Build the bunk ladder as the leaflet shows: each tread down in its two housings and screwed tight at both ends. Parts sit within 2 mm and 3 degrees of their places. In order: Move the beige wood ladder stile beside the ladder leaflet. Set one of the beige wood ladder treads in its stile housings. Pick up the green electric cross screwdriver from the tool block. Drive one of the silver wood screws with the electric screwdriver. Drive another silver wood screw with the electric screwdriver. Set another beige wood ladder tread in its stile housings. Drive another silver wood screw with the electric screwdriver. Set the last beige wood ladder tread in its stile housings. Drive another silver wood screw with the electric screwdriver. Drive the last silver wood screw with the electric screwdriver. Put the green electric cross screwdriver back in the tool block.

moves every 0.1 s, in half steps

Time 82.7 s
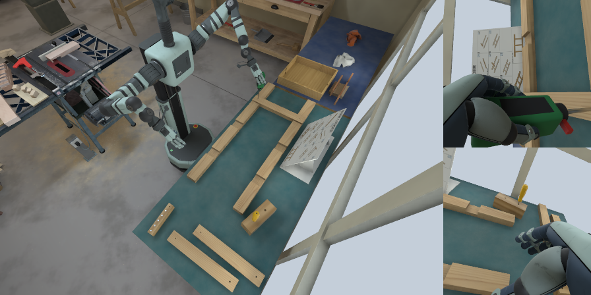C557 R443724411538589525555499417080t513493604i518586605m503586605r489586602e352700443 L562745543546588507474506596036t511480606i522432606m504431607r490412603e515663618

Lt504464487r500499499
hold
hold
L499506504
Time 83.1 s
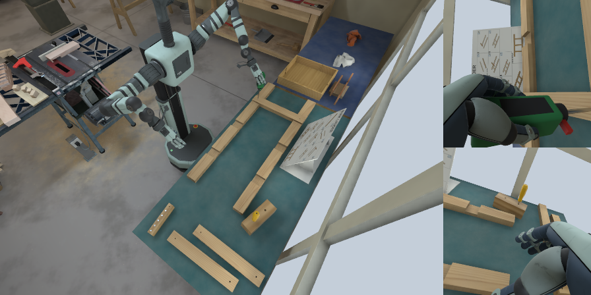C557 R443724411538589525555499417080t513493604i518586605m503586605r489586602e352700443 L562745543546588507473506596036t510480606i522432606m504431607r490411602e515663618

hold
hold
L499508504
L501512504
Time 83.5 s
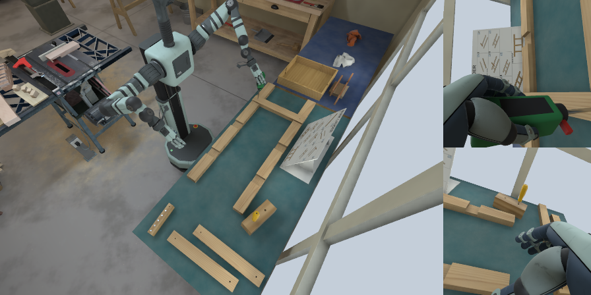C557 R443724411538589525555499417080t513493604i518586605m503586605r489586602e352700443 L562745543546588507473506596036t510480606i522432606m504431607r490411602e515663618

L501516504
L499518506
L499520506
L501524506
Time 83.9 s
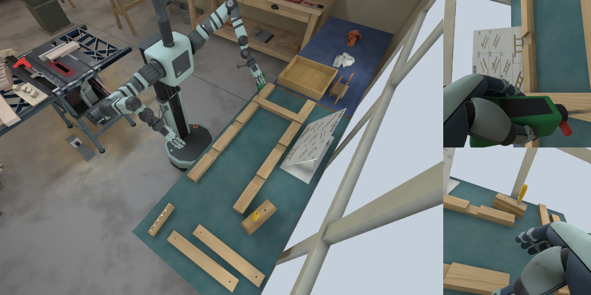C557 R443724411539589525555499417080t513493604i518586605m503586605r489586602e352700443 L562746543547588507474507596036t509480606i522433606m504431607r490410602e516663618

Lt508464487r500499500
Lr500499501
L501522510
Lt509464487r500502502
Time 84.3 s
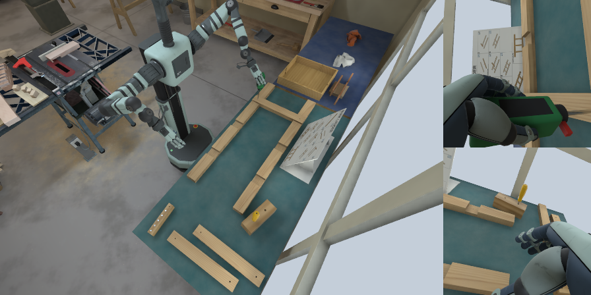C557 R443724411539589525555499417080t513493604i518586605m503586605r489586602e353700443 L562746542547588507473507596036t509480606i522433606m504431607r489408602e516663617

Lr500504502
L501522508r501506502
hold
hold
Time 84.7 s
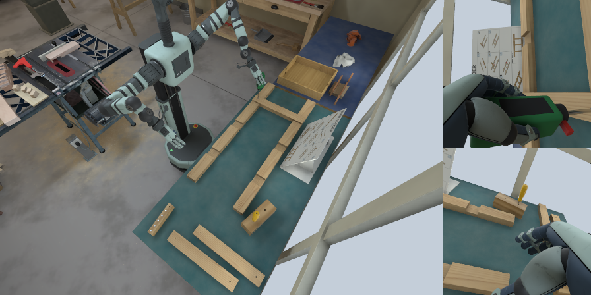C557 R443724411538589525555499417080t513493604i518586605m503586605r489586602e353700443 L562746543547588507473506596036t511481606i521433606m504431607r489411603e516663617

hold
hold
L501520506
hold
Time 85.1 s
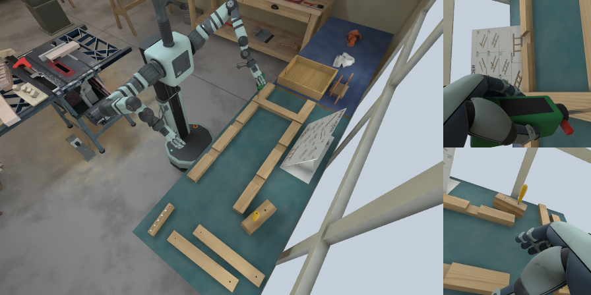C557 R443724411538589525555499417080t513493604i518586605m503586605r489586602e353700443 L562747543547588508473506596036t512481606i521433606m503432607r490412603e516663617

hold
hold
hold
L501518506
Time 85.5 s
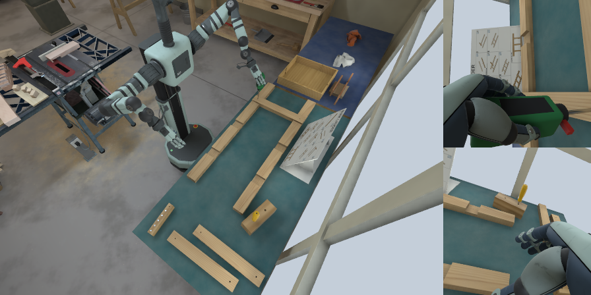C557 R443724411538589525555499417080t513493604i518586605m503586605r489586602e353700443 L562747543547588508473506596036t512481607i521433606m503432607r490412604e516663617

L501518506
L501518506
hold
L501518506
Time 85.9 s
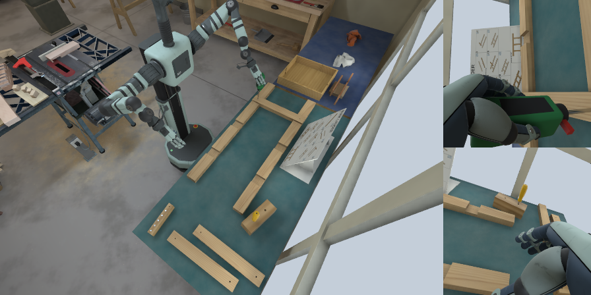C557 R443724411538589525555499417080t513493604i518586605m503586605r489586602e353700443 L562747543547588508473506596036t512481607i521433606m503432607r490412604e516663617

hold
L501518506
hold
L501518506
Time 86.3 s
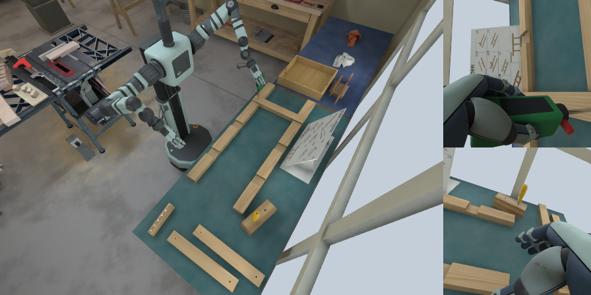C557 R443724411538589525555499417080t513493604i518586605m503586605r489586602e353700443 L562747543547588508473506596036t513481607i521433606m503432607r490412604e516663617

hold
hold
L501518506
hold
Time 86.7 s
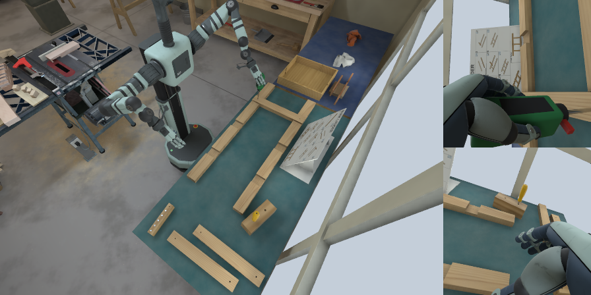C557 R443724411538589525555499417080t513493604i518586605m503586605r489586602e353700443 L562747543547588508473506596036t513481607i521433606m503432607r490412604e516663617

hold
hold
L501518506
hold
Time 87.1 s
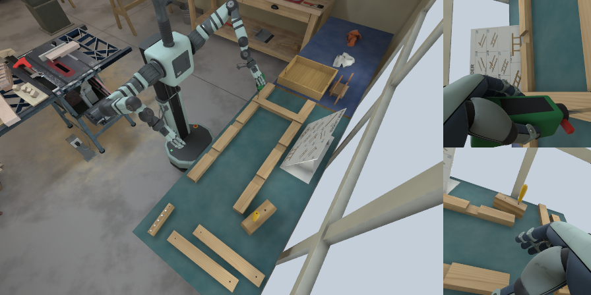C557 R443724411538589525555499417080t513493604i518586605m503586605r489586602e353700443 L562748543547588508473506596036t513481607i521432606m503432607r490412604e516663617

hold
hold
L501518504
hold
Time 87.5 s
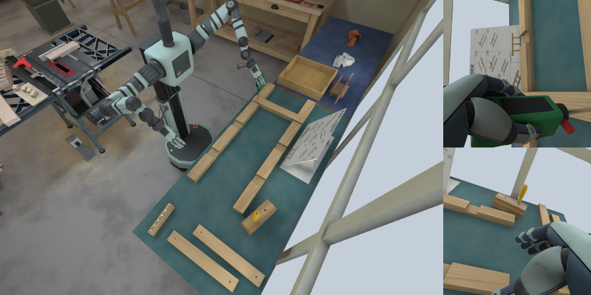C557 R443724411538589525555499417080t513493604i518586605m503586605r489586602e353700443 L562748543547588508473506596036t513481607i521432606m503432607r490412604e516663617

L501518506
hold
hold
hold
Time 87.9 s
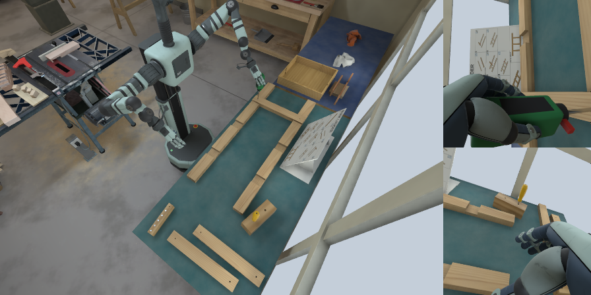C557 R443724411538589525555499417080t513493604i518586605m503586605r489586602e353700443 L562748543547588508473506596036t513481607i521432606m503432607r490412604e516664617

hold
L501518504
hold
hold
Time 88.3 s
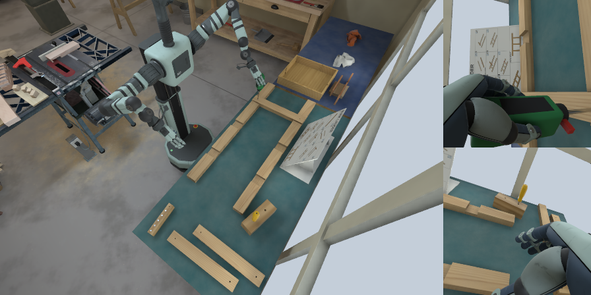C557 R443724411538589525555499417080t513493604i518586605m503586605r489586602e353700443 L562748543547588508473506596036t514481607i521432606m503432607r490412604e517664616

L501518506
hold
L501518506
hold
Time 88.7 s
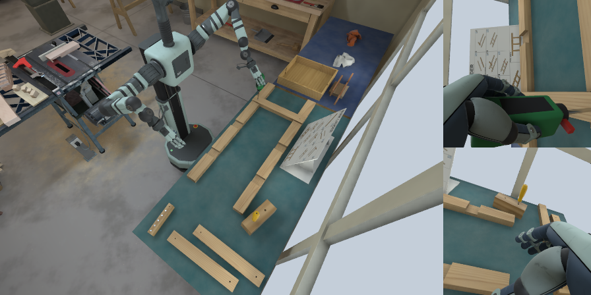C557 R443724411538589525555499417080t513493604i518586605m503586605r489586602e353700443 L562748543547588508473506596036t514481607i521432606m503432607r490412604e517664617

hold
hold
hold
L501520504
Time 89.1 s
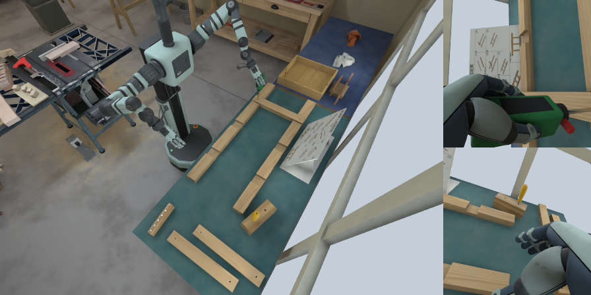C557 R443724411538589525555499417080t513493604i518586605m503586605r489586602e353700443 L562748543547588508473506596036t514481607i521432606m503432607r490412604e517664617

Lt503463487r500496497
Lt501463486r500493495
Lt500463486
Lt500463486r500495496
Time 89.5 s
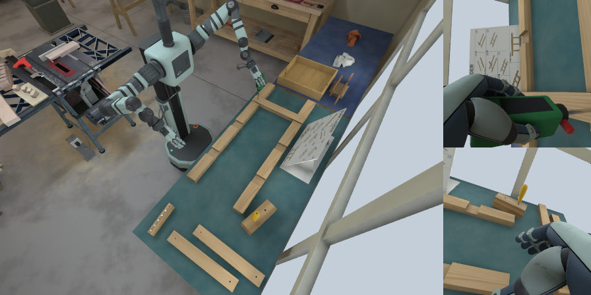C557 R443724411538589525555499417080t513493604i518586605m503586605r489586602e353700443 L562748543547588508473506596036t512480606i521432606m503432607r489407600e517664616

Lt500463486r500499500
Lr500504504
L501516508
Lt506464487r500506504
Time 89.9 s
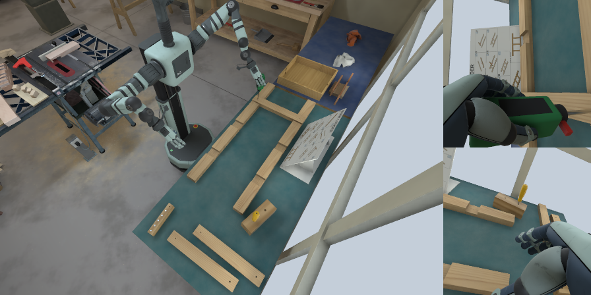C557 R443724411538589525555499417080t513493604i518586605m503586605r489586602e353700443 L562748543547588508473506596036t509480606i521432606m503431607r489407601e517664617

Lr501509503
Lr501510503
L501520506t503463486r502509501
L501522506t501463486m501511498r501505500
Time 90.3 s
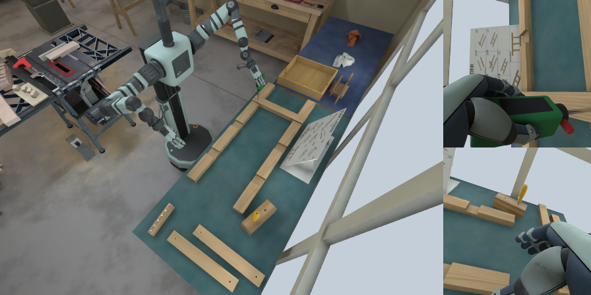C557 R443724411539589525555499417080t513493604i518586605m503586605r489586602e353700443 L562748543547588508472506596036t512481606i521432606m503432607r490415604e517664616

L501524506m501512497r501499498
L501526506
L501528506
L503530506
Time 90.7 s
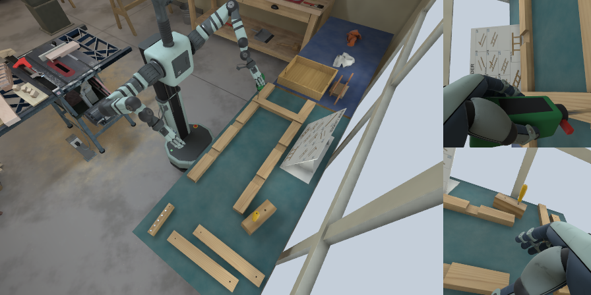C557 R442724411539589525555499417080t513493604i518586605m503586605r489586602e353700443 L561748543547588508472506596036t512480606i521432606m503432607r490413601e517664616

L503530508
hold
hold
L503530508
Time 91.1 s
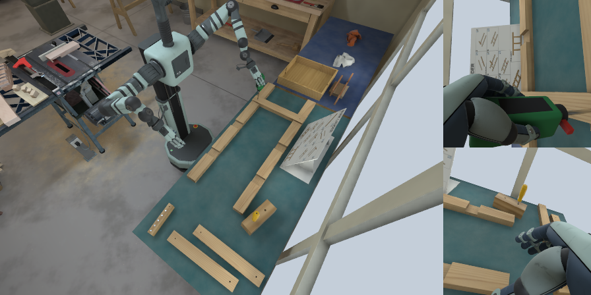C557 R442724411539589525555499417080t513493604i518586605m503586605r489586602e353700443 L561749543547588508472507596036t512480606i520432606m503432607r490413601e517664616

hold
hold
hold
L501490504500504502500e494500515
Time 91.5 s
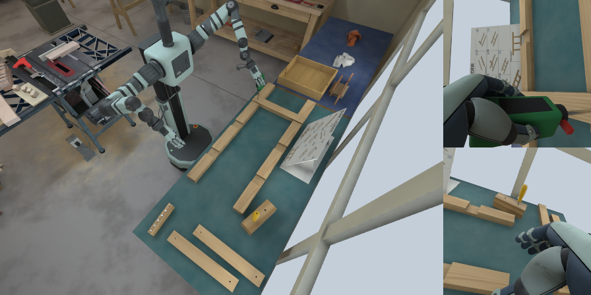C557 R442724411539589525555499417080t513493604i518586605m503586605r489586602e353700443 L561749543547588508472507596036t512480606i520432606m503432607r490413601e517664616

L496454499500502500500
L483446468498508498500t505464487r499497501
L461460441498518498500r498499501
L446478419498524498500t507464487r497500502
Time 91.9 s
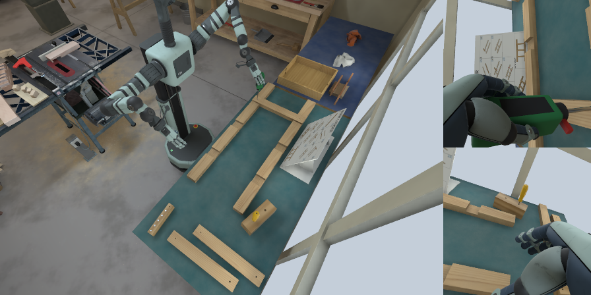C557 R444724411538589525555500417080t513493604i518586605m503586605r489586602e352700443 L559741537547588505477506597036t511480606i522432606m504430607r490411602e515659614

L442488407500528500500r498499501
L444496403500528500500t504464486r499497501
L445500401500528500500t502464486r501497499
L446500405500528500500e509500424
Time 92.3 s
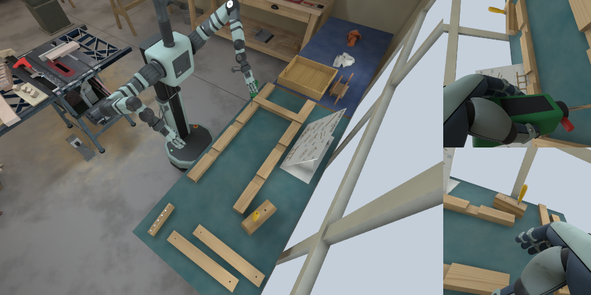C557 R443724411538589525555499417080t513493604i518586605m503586605r489586602e352700443 L547740516547588497497506600036t512480606i522432606m504430607r488408603e516655598

L444496405498528502500
L444496407498528500500
L444496407498528500500
L446498407500528500500
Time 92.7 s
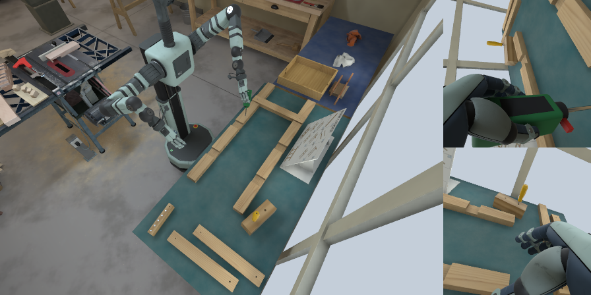C557 R443724411538589525555499417080t513493604i518586605m503586605r489586602e352700443 L536740495545588487517506598036t511479606i522432606m504430607r489408602e516656582

L451498412500526500500
L468498446500516500500
L485496482498506500500
hold
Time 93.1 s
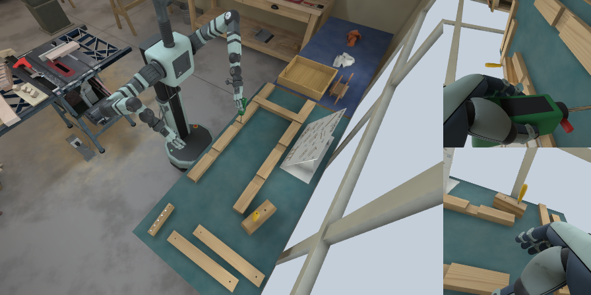C557 R443725411538589525555500417080t513493604i518586605m503586605r489586602e352700443 L529740481543588482529505596036t511479606i522432606m504430607r489408602e515657571

hold
hold
hold
L500498502
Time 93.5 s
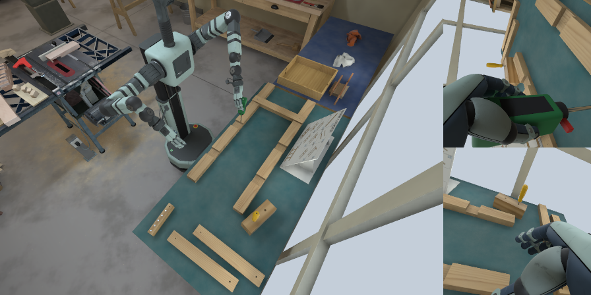C557 R443724411538589525555499417080t513493604i518586605m503586605r489586602e352700443 L529740482543588481529506596036t511479606i522432606m504430607r489408602e515657571

L503498504
hold
hold
hold
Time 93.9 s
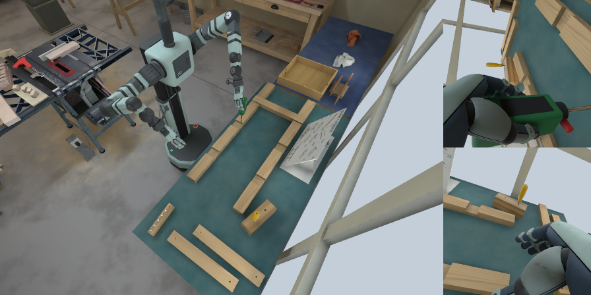C557 R443724411538589525555500417080t513493604i518586605m503586605r489586602e352700443 L529740482543588482529506596036t511479606i522432606m504430607r489408602e515657572

hold
B501498499
B502493496
B505486491
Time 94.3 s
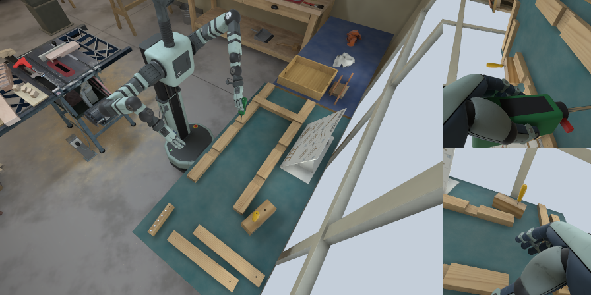C557 R442724410538589524555499416080t513493604i518586605m503586605r489586602e351700443 L529740481543588481529506595036t511479606i522432606m504430607r489408602e515657570

B508479485
B511471480
B513464476
B515458472
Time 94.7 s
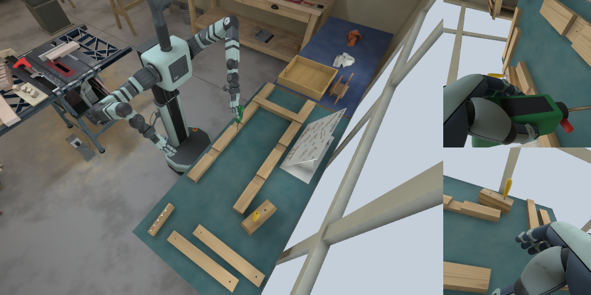C557 R431724397540589522550499414080t513493604i518586605m503586605r489586602e342700434 L521740463542588479534506594036t511479606i522432606m504430607r489408602e512657553

B517452468
B519447464
B520443462
B520441460
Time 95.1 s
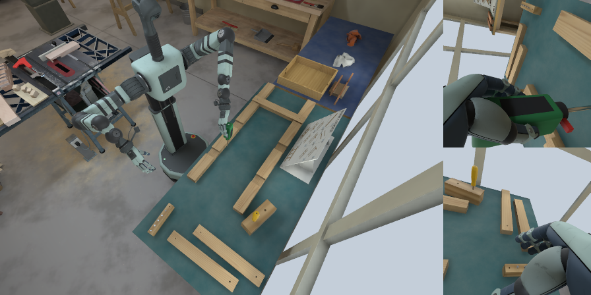C557 R407724374542589518541499409080t513493604i518586605m503586605r489586602e322700420 L503740430540588475544506590036t511479606i522432606m504430607r489408602e503657520

B521439459
B522437457
B521437457
B521438458
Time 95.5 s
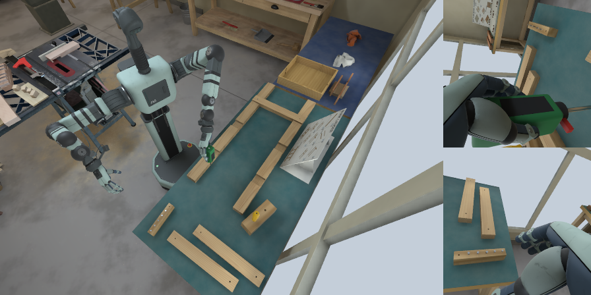C557 R375724349544589513530500404080t513493604i518586605m503586605r489586602e297700406 L478740393536588470555506584036t511479606i522432606m504430607r489408602e489657483

B521440460
B520442461
B519446463
B518449466
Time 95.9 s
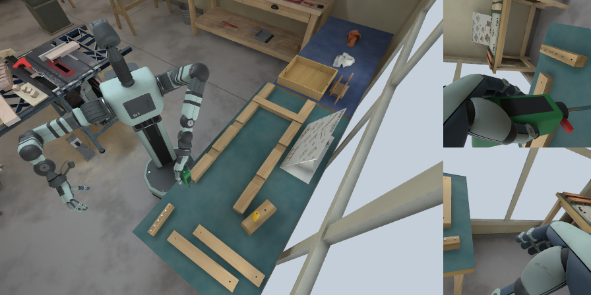C557 R343724330545589508518500402080t513493604i518586605m503586605r489586602e272700396 L450740362533588466564506577036t511479606i522432606m504430607r489408602e472657450

B516455470
B514461474
B512468478
B509474482
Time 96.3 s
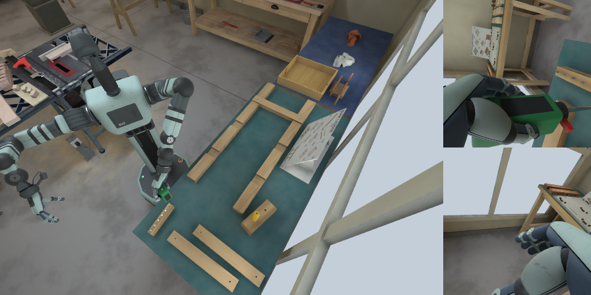C557 R319725319546589505510500401080t513493604i518586605m503586605r489586602e254700390 L428740342530588464570506571036t511479606i522432606m504430607r489408602e458657429

B507481487
B504489492
hold
hold
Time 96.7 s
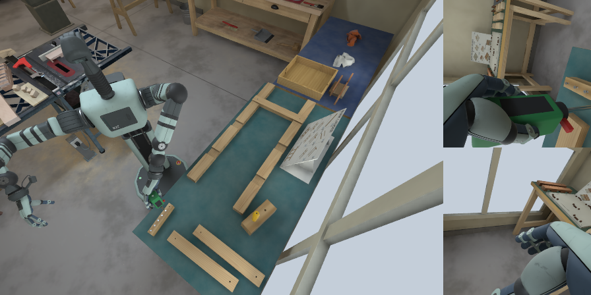C557 R311725316546589503508500400080t513493604i518586605m503586605r489586602e248700389 L421740336529588463572506569036t511479606i522432606m504430607r489408602e453657422

hold
hold
hold
L488512504500500498500
